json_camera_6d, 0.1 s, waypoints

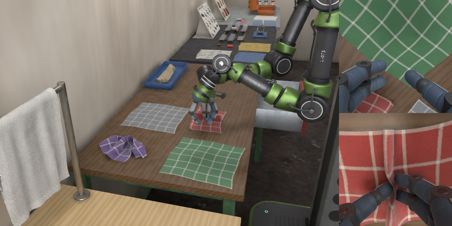R 181 13 1573, 2 90 44, -25 43 -87, 0, tips 0 -11 145, 12 7 147, -12 5 146. L 134 29 1303, 3 89 45, -97 13 -19, 23, tips 0 21 145, 12 -20 147, -12 -20 147. Base. Camera 1585, -3 -89 -45
{"right": {"position": [0.181, 0.013, 1.573], "rotation": [0.967, 0.090, -0.238, -0.254, 0.429, -0.867], "gripper": 0.000, "thumb": [0.000, -0.011, 0.145], "index": [0.012, 0.007, 0.147], "middle": [-0.012, 0.005, 0.146]}, "left": {"position": [0.134, 0.029, 1.303], "rotation": [0.224, 0.428, -0.875, -0.974, 0.127, -0.187], "gripper": 0.023, "thumb": [0.000, 0.021, 0.145], "index": [0.012, -0.020, 0.147], "middle": [-0.012, -0.020, 0.147]}, "base": [0.000, 0.000, 0.000]}

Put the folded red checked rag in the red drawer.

{"right": {"position": [0.181, -0.005, 1.565], "rotation": [0.981, 0.063, -0.185, -0.195, 0.419, -0.887], "gripper": 0.000, "thumb": [0.000, 0.003, 0.139], "index": [0.012, -0.003, 0.142], "middle": [-0.012, -0.004, 0.142]}, "left": {"position": [0.134, 0.029, 1.303], "rotation": [0.224, 0.428, -0.875, -0.974, 0.127, -0.188], "gripper": 0.022, "thumb": [0.000, 0.021, 0.145], "index": [0.012, -0.020, 0.147], "middle": [-0.012, -0.020, 0.147]}, "base": [0.000, 0.000, 0.000]}
